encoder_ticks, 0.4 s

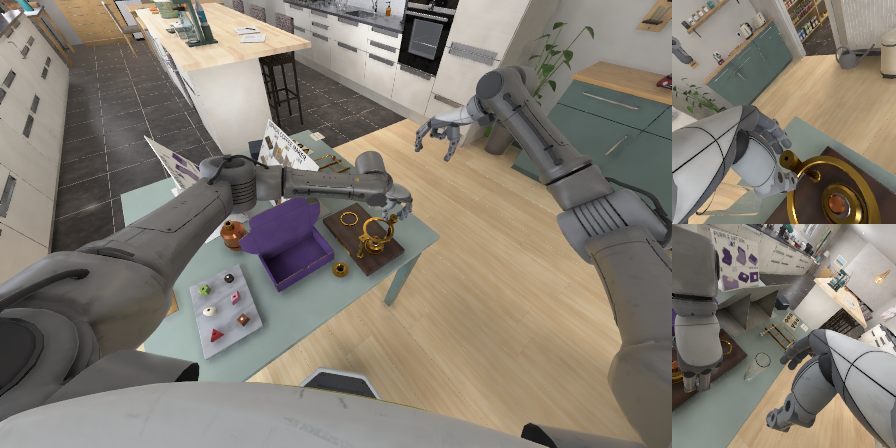R joints 62 40 -33 76 77 -77 -20, 783 -199 335, 0 0 -100, 55 84 0, 74, tips 11 6 134, 25 96 136, 7 96 135, -11 43 72. L joints 69 23 -79 85 64 -44 14, 658 -112 157, -1 2 -100, -41 91 2, 37, tips 14 -24 134, 26 -77 135, 7 -77 135, -11 -44 71. Torso joints 824. Base. Camera 133 10 736, 62 9 -78, 14 -99 0
2754,2503,1672,2917,2928,1169,1816,74,11,6,134,25,96,136,7,96,135,-11,43,72,2838,2314,1149,3017,2780,1543,2208,37,14,-24,134,26,-77,135,7,-77,135,-11,-44,71,824,0,0,2048

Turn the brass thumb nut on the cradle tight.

2754,2503,1671,2917,2928,1169,1815,74,11,6,134,25,96,136,7,96,135,-11,43,72,2736,2226,1208,3055,2346,1218,2864,37,14,-24,134,26,-77,135,7,-77,135,-11,-44,71,824,0,0,2048
